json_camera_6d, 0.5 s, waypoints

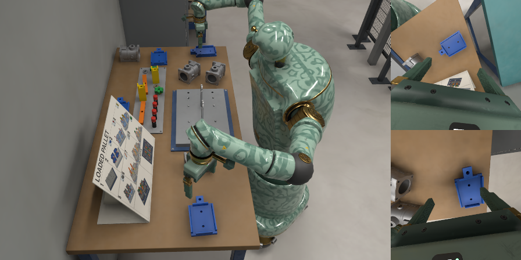R 22 -514 1894, 0 70 71, -9 -71 70, 110. L 17 160 1028, -1 69 72, -61 57 -55, 110. Base. Camera 1104, 0 -70 -72
{"right": {"position": [0.022, -0.514, 1.894], "rotation": [-0.996, 0.066, -0.064, -0.092, -0.712, 0.696], "gripper": 0.110}, "left": {"position": [0.017, 0.160, 1.028], "rotation": [0.792, 0.444, -0.419, -0.610, 0.568, -0.552], "gripper": 0.110}, "base": [0.000, 0.000, 0.000]}

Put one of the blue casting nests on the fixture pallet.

{"right": {"position": [0.047, -0.536, 1.936], "rotation": [-0.997, 0.060, -0.055, -0.081, -0.717, 0.693], "gripper": 0.110}, "left": {"position": [0.016, 0.161, 1.028], "rotation": [0.792, 0.443, -0.420, -0.610, 0.568, -0.553], "gripper": 0.110}, "base": [0.000, 0.000, 0.000]}
